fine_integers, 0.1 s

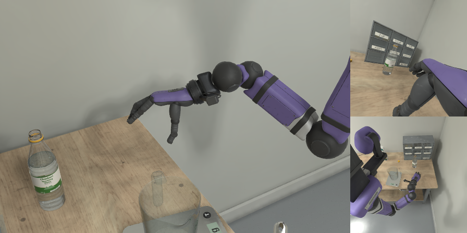R 488 -114 144, 47 26 -84, 88 -23 42, 93, tips 15 -10 122, 21 103 119, 4 105 123, -13 105 119, -28 101 99. Base. Camera 480 723 739, -5 -83 -56, -100 8 -2
48815,-11412,14423,22243,18788,8381,9310,1482,-955,12192,2130,10339,11906,371,10502,12273,-1264,10520,11940,-2791,10111,9862,0,0,0

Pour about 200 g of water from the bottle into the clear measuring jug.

51052,-10898,14350,22991,18484,9135,9310,1477,-992,12182,2139,10341,11868,367,10527,12269,-1257,10529,11936,-2782,10145,9865,-17,22,0
